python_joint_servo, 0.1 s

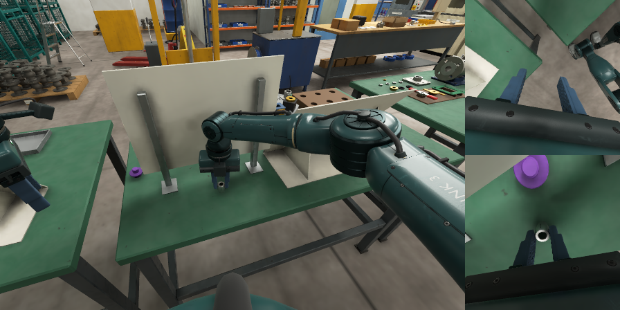R joints 87 -3 -108 55 98 -74 54, 532 36 36, 0 0 -100, 6 -100 0, 23. L joints 108 83 -94 121 -81 101 -3, 348 364 213, 0 0 -100, -67 -75 0, 52. Torso joints 388. Base. Head 0 40. Camera 114 0 506, 76 0 -65, 0 -100 0
right.servo_j([1.527, -0.045, -1.882, 0.967, 1.712, -1.294, 0.944])
right.gripper.move(0.023)
left.servo_j([1.885, 1.441, -1.635, 2.108, -1.408, 1.764, -0.047])
left.gripper.move(0.052)
torso.move(0.388)
base.move(0.000, 0.000, 0.000)
head.move(0.001, 0.701)

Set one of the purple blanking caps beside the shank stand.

right.servo_j([1.551, -0.044, -1.898, 0.978, 1.739, -1.291, 0.947])
right.gripper.move(0.000)
left.servo_j([1.886, 1.442, -1.635, 2.108, -1.408, 1.764, -0.047])
head.move(0.001, 0.699)
